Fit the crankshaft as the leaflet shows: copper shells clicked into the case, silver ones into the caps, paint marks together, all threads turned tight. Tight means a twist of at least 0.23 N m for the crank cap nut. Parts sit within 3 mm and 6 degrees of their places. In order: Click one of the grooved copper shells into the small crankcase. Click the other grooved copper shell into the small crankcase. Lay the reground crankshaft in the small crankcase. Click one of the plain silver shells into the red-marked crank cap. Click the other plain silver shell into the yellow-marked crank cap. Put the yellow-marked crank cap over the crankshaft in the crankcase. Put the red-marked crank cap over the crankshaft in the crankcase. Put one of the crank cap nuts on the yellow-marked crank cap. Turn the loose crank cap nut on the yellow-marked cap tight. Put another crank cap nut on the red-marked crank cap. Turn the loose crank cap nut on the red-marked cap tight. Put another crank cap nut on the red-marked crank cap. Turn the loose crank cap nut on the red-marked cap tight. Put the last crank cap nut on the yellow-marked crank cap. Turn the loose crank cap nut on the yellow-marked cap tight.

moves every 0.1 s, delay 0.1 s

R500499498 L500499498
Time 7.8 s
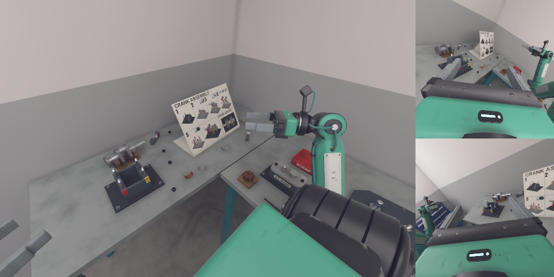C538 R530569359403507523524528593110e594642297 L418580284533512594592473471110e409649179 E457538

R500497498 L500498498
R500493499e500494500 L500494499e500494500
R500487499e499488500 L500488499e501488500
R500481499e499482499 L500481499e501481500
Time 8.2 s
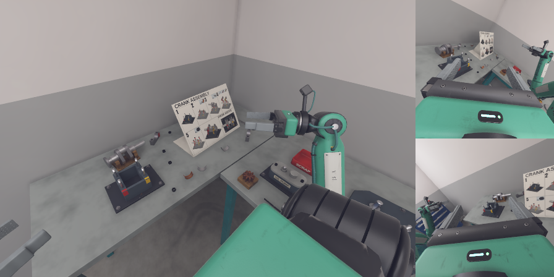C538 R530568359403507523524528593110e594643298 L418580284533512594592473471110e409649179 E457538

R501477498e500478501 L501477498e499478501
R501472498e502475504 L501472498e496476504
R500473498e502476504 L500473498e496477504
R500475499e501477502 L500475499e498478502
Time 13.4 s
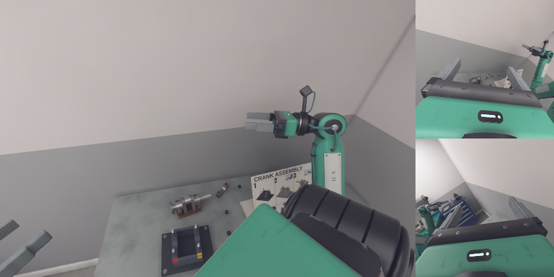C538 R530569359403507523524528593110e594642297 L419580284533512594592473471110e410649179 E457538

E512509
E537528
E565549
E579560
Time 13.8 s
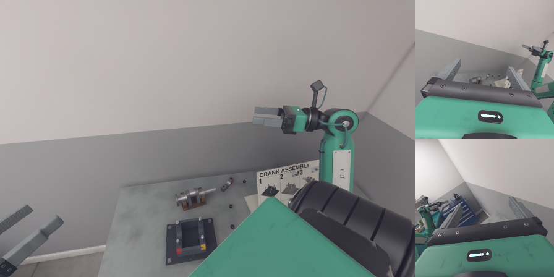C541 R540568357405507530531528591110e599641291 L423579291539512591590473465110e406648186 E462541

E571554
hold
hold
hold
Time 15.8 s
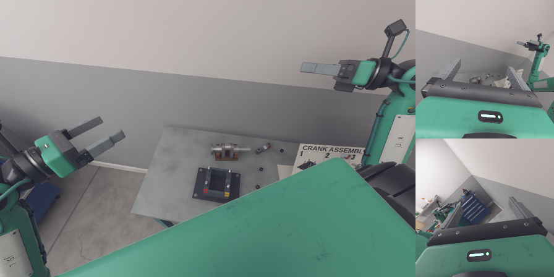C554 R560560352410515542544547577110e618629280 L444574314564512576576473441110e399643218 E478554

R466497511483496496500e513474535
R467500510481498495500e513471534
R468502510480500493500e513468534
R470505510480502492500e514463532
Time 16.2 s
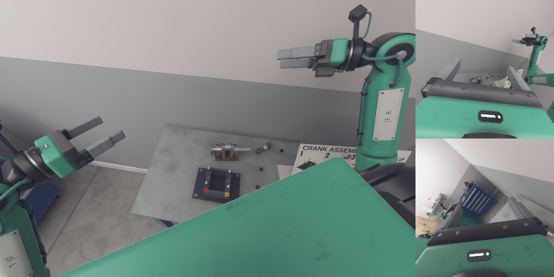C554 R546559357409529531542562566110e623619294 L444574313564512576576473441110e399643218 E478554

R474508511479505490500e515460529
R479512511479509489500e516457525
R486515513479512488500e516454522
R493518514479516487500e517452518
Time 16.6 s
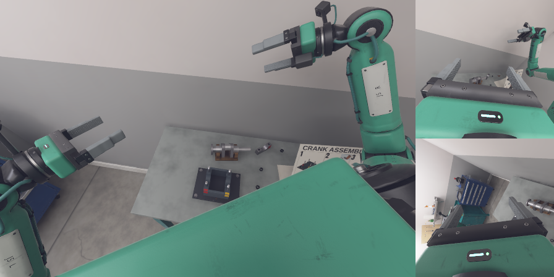C554 R535563362417549525555572542110e629603306 L444574313564512576576473441110e399643217 E478554

R501520515479519487500e517450513
R508524514480522487500e517452506
R513529510480523489500e515454501
R517532506480524490500e516457496
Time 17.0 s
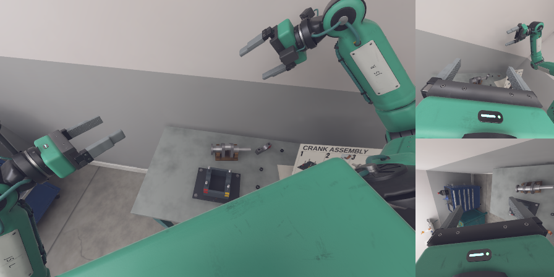C554 R535572369435571525574567504110e636583311 L444574313564512576576473441110e399643218 E478554

R523534504481525491500e514461493
R530533503482527491500e514464489
R538534502483529492500e513465486
R545533500484531492500e514468482
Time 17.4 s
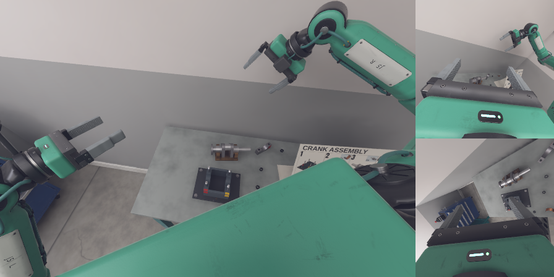C554 R544587372454586523576551459110e643566308 L444574313564512576576473441110e399643217 E478554

R550532497485533493500e512471479
R552530494487533493500e511472478
R555529491488533494500e511477475 Le499500501
R556526488489533495500e510483475
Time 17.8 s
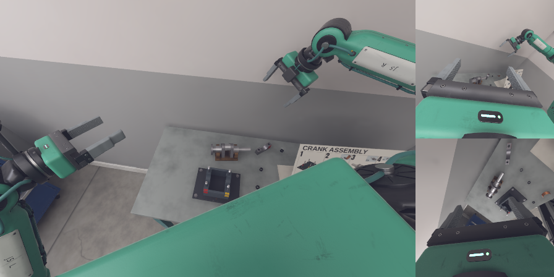C554 R564601372474595520551531420110e649551299 L444574313564512576576473441110e399643217 E478554

R559525485490534495500e511484470
R559526480490533496500e509483470
R553524477491530496500e508487472
R550521476492529497500e506491474
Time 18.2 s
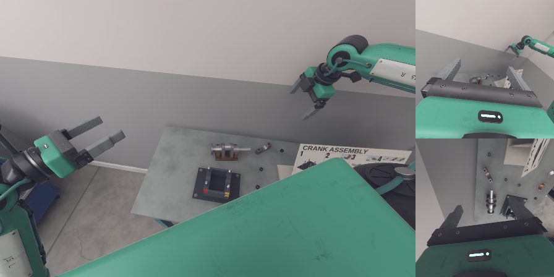C554 R587611367488598514511515402110e653543287 L444574313564512576576473441110e398643218 E478554

R545520476494528497500e505493475
R540517476495525498500e504494476
R535516475495522498500e504496477
R530514476495520498500e503498481
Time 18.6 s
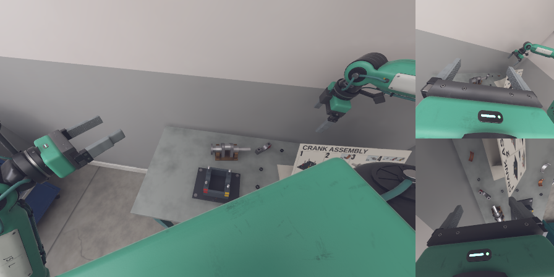C554 R607620357496600507471506404110e655540276 L444574313564512576576473441110e398643218 E478554

R526512478496518499500e502500484
R521510480497515499500e502499484
R516508483498512499500e501499488
R512507486498509499500e501501491
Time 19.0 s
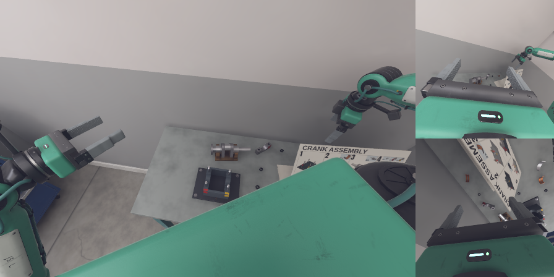C554 R618626349499600502448501415110e656539268 L444574314564512576576473441110e398643218 E478554

R508504491498505500500
R504501495499502500500
hold
hold
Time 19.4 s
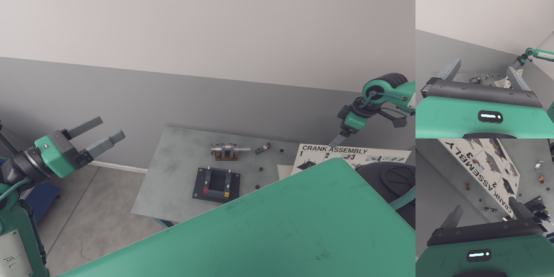C554 R622628345500600500440500420110e656539265 L444574314564512576576473441110e398643218 E478554

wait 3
R498498498
R498498497
hold
hold
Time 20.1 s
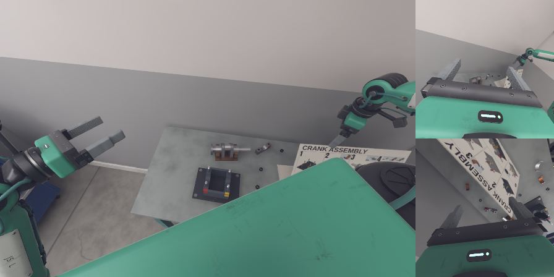C554 R622628345500600500440500420110e656539265 L444574314564512576576473441110e398643218 E478554

hold
R503494505500501500460
R508491513500502500460
R514496524500502500460
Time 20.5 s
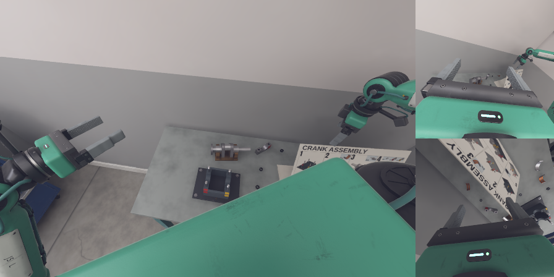C554 R623627347500600500439500420086e656539265 L444574314564512576576473441110e398643218 E478554

R518507532500503500464
R519526535501503500500
R518544532501503500500
R514557524500503500500
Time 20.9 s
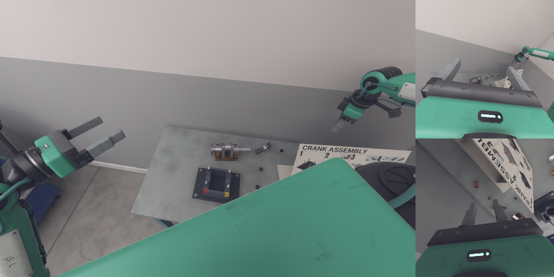C554 R630634360499600500436500423039e655543275 L444574314564512576576473441110e398643218 E478554

R510563517500504499500
R507565512501504499500
R505566509501503499500
R504567506501503500500
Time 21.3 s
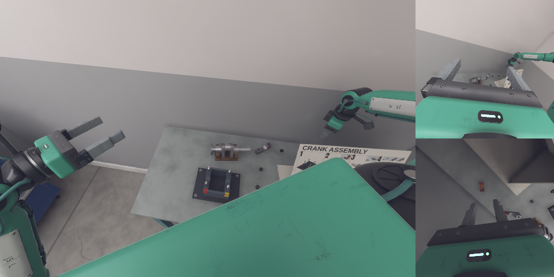C554 R634660367500600499432499426039e652550290 L444574313564512576576473441110e398643217 E478554

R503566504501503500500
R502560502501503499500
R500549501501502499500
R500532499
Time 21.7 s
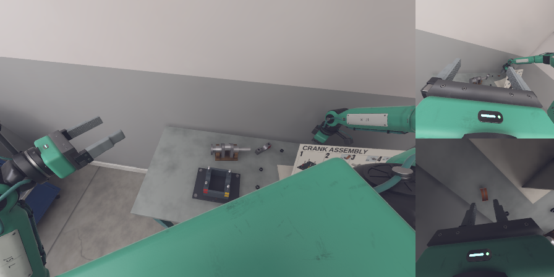C554 R635687369500600500429499429039e645562304 L444574313564512576576473441110e398643217 E478554

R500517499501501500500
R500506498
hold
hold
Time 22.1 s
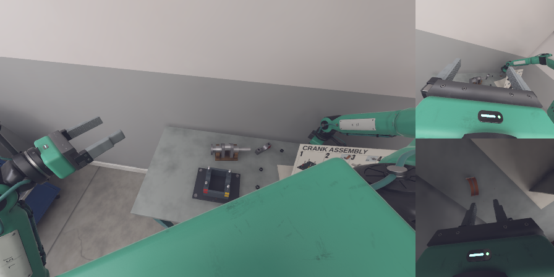C554 R635694369500600500429500430039e642567308 L444574313564512576576473441110e398643217 E478554

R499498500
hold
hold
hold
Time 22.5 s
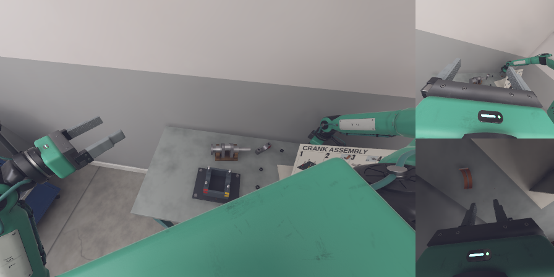C554 R635694370500600500429500430039e642567308 L444574313564512576576473441110e398643217 E478554

R503498497499500499500
R508498496498501498500
R514498495497502498500
R519499493497502497500e498499504
R521498492496502496500
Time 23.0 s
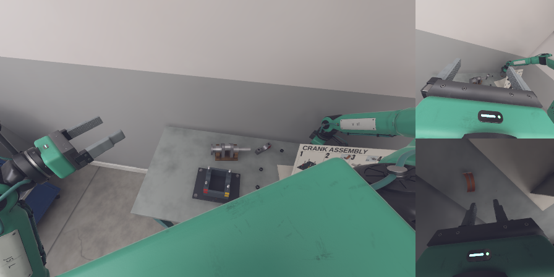C554 R639694369502600498428500431039e642567308 L444574313564512576576473441110e398643217 E478554

R521498493496502496500
R516498493497502497500
R511498495498502498500
R506498497
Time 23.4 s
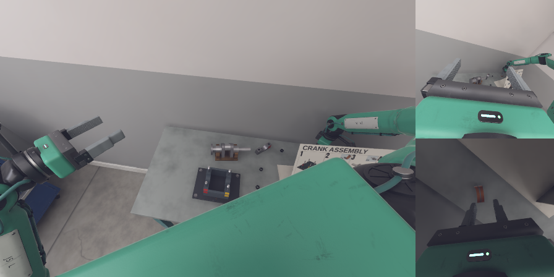C554 R647693366506600493426500433039e642567309 L444574313564512576576473441110e398643217 E478554

hold
hold
hold
hold
R501504498
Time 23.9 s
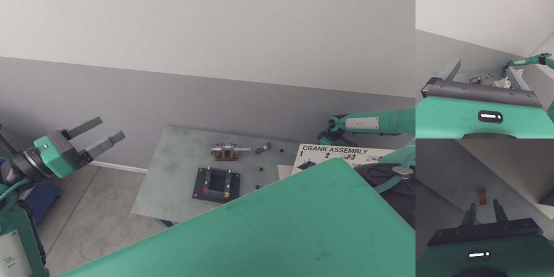C554 R648693366507599492425500434039e642567309 L444574313564512576576473441110e398643217 E478554

R504509497501501500500
R507515496501502500500
R508518496501503500500
R505517497
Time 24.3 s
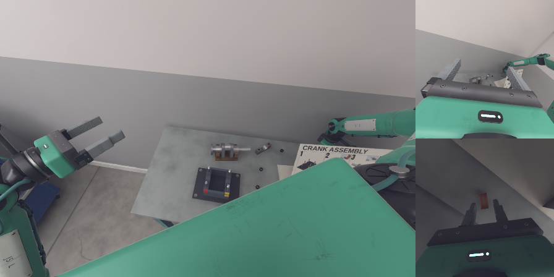C554 R651698365507599492424500435039e641569310 L444574313564512576576473441110e398643218 E478554

R502512498
R499508499
R500505498
hold
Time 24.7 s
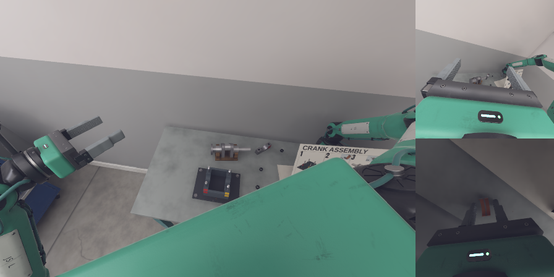C554 R652704365507599492423500436039e638574312 L444574313564512576576473441110e398643217 E478554

hold
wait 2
R499500499
R499501499
R499501499
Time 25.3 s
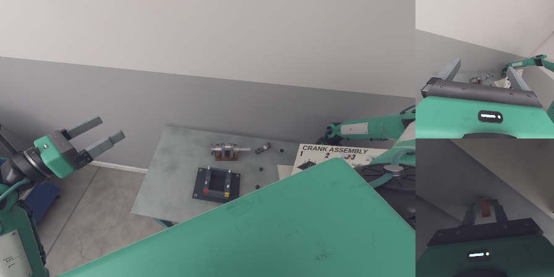C554 R652705365507599492423500436039e638575313 L444574313564512576576473441110e398643217 E478554

hold
hold
R499500500500500500475
R499499500
hold
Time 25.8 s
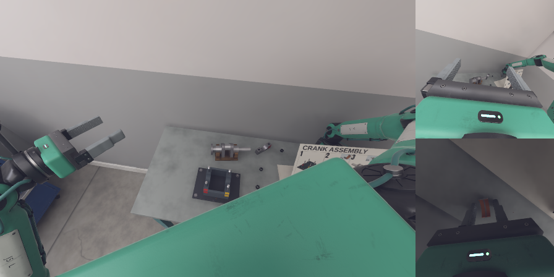C554 R651705365506599492423500436032e638575313 L444574313564512576576473441110e398643218 E478554

hold
hold
R500499499500500499493
R500499499500500499504
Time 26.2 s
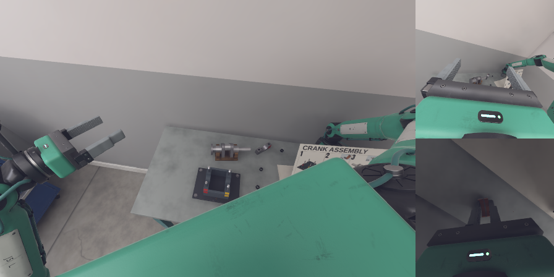C554 R652705365506599492423500436019e638575313 L444574313564512576576473441110e398643218 E478554

hold
hold
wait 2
R499495499
R498488498500499500500
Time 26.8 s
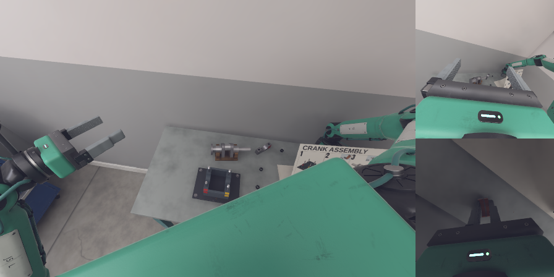C554 R652704365507599492423500436019e637575313 L444574313564512576576473441110e398643218 E478554

R495474497500495500500
R491461496500491500500
R486447494500486500500
R481439493500482501500
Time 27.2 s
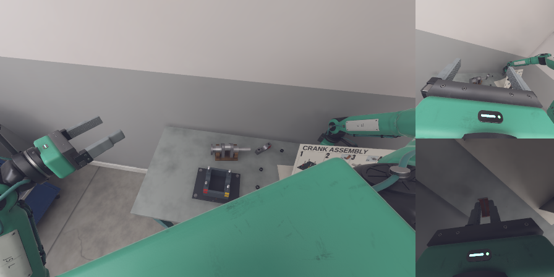C554 R649693364508599493429501429019e642568309 L444574313564512576576473441110e398643217 E478554

R475436492500480501500
R471438490500479500500
R465441490499479500500
R461444489499479500500
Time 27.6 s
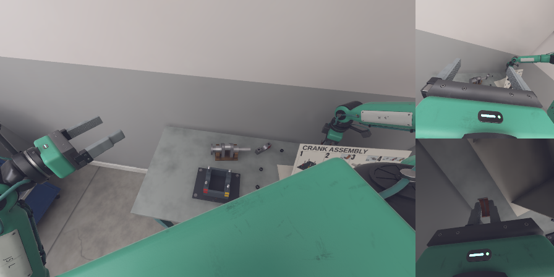C554 R639667362510599496453501412019e650553295 L444574313564512576576473441110e398643218 E478554

R456447487499479500500
R452451486500479500500e505491482
R448456485499479500500e503496489
R444460484499478500500e501501496
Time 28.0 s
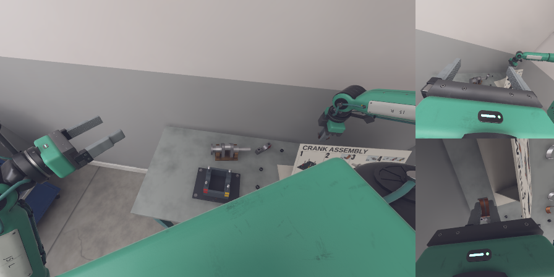C554 R621646357511599499481501402019e653547285 L444574313564512576576473441110e398643218 E478554

R441465483499478500500e500503502
R439470483500479501500
R436475483500479501500
R435479482499479500500
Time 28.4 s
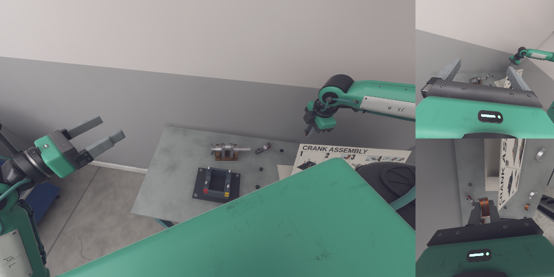C554 R597632350511599502512501401019e654548285 L444574314564512576576473441110e398643218 E478554

R434485482499479500500
R433489482499479500500
R432495481500479500500
R432500481500479500500
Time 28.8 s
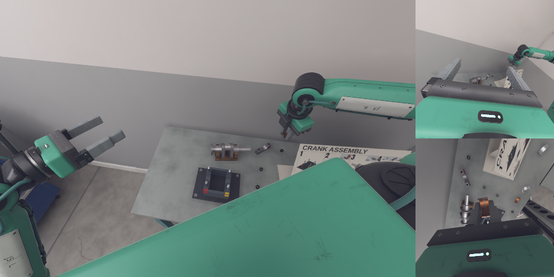C554 R570626343510599505541500409019e649553298 L444574314564512576576473441110e398643218 E478554

R432505481500479500500e461524559
R434510482500479500500e454525558
R435515482500479500500e448528555
R436522482499479500500e444534549
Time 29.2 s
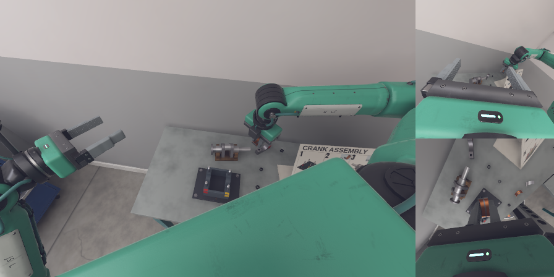C554 R543629335508599508567500426019e633564322 L444574313564512576576473441110e399643218 E478554

R439528483500479500500e442533542
R443535483500479500500e441533534
R448541485500479501500e446532524
R453547486500479501500e451532516
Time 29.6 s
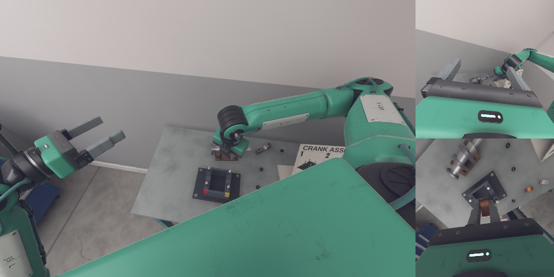C554 R519642329506599509586499449019e610577339 L445574313564512576576473441110e399643217 E478554

R462553489500479501500
R469557491500480500500
R479554494500483500500
R486546496501486500500e482519498
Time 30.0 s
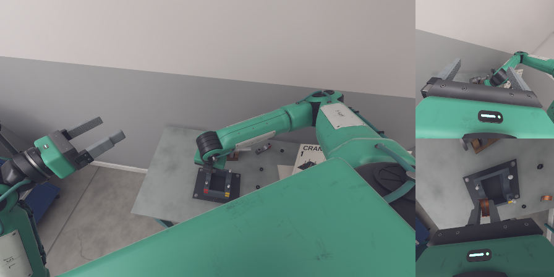C554 R503664324503599510597499476019e591591344 L445574313564512576576473441110e399643217 E478554

R494532498501491501500e490511498
R497518499
R500506499
R501501499500500500500
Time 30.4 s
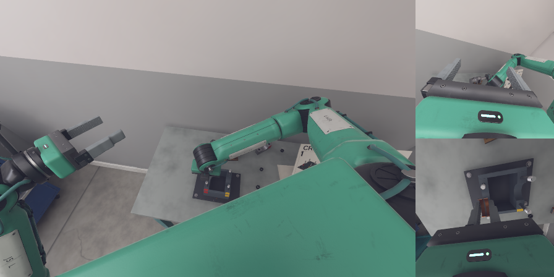C554 R500676323501599511599500486019e586597343 L445574313564512576576473441110e399643218 E478554

hold
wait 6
R501500500
hold
hold
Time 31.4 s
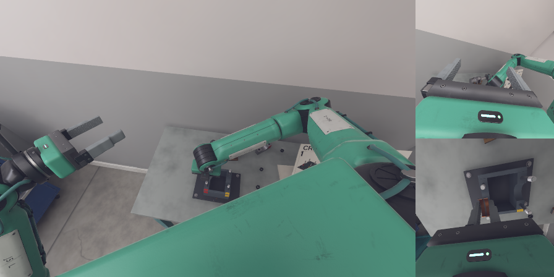C554 R500676324501599511599500486019e586597343 L445574313564512576576473441110e399643218 E478554

hold
R502503499500501500500
R503508500499501500500
R503514500499501500500
R502517500499501500500
